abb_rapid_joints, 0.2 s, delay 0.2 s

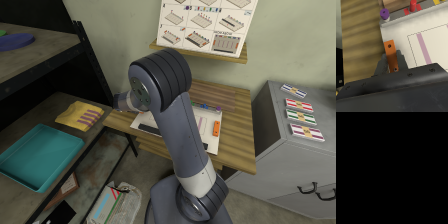R joints -29 35 94 125 -46 102, 553 118 49, 53 -39 -75, -59 -81 0, 25. Torso joints 379. Base. Camera 15 132 601, 63 -18 -76, -28 -96 0
MoveAbsJ [-28.5,34.5,93.9,125.0,-46.4,102.3], vmax, fine, tool0;
g_MoveTo 25.0;
Set_torso [378.6];
Set_base [0.0,0.0,0.0];

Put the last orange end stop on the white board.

MoveAbsJ [-28.6,35.9,94.4,123.4,-45.4,104.6], vmax, fine, tool0;
g_MoveTo 0.5;
